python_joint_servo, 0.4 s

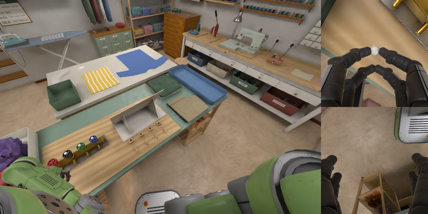R joints 85 -50 86 73 125 141 -50, 105 -496 186, 0 0 -100, 0 100 0, 126, tips 18 -74 147, 18 74 147, -18 74 147, -18 -74 147. L joints 59 -18 47 76 131 134 -127, 269 511 98, 0 0 -100, 95 -32 0, 11, tips 18 14 146, 18 -13 146, -18 -4 146, -18 7 146. Torso joints 827. Base. Camera 108 -7 850, 65 -7 -76, -10 -99 0
right.servo_j([1.489, -0.871, 1.506, 1.272, 2.189, 2.457, -0.870])
right.gripper.move(0.126)
right.move_thumb(0.018, -0.074, 0.147)
right.move_index(0.018, 0.074, 0.147)
right.move_middle(-0.018, 0.074, 0.147)
right.move_ring(-0.018, -0.074, 0.147)
left.servo_j([1.029, -0.307, 0.815, 1.331, 2.281, 2.330, -2.214])
left.gripper.move(0.011)
left.move_thumb(0.018, 0.014, 0.146)
left.move_index(0.018, -0.013, 0.146)
left.move_middle(-0.018, -0.004, 0.146)
left.move_ring(-0.018, 0.007, 0.146)
torso.move(0.827)
base.move(0.000, 0.000, 0.000)

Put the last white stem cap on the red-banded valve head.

right.servo_j([1.489, -0.872, 1.505, 1.274, 2.190, 2.456, -0.869])
left.servo_j([0.958, 0.031, 0.782, 1.059, 2.241, 2.387, -2.182])
left.gripper.move(0.000)
left.move_thumb(0.018, 0.007, 0.144)
left.move_index(0.018, -0.003, 0.142)
left.move_middle(-0.018, 0.007, 0.141)
left.move_ring(-0.018, -0.003, 0.142)
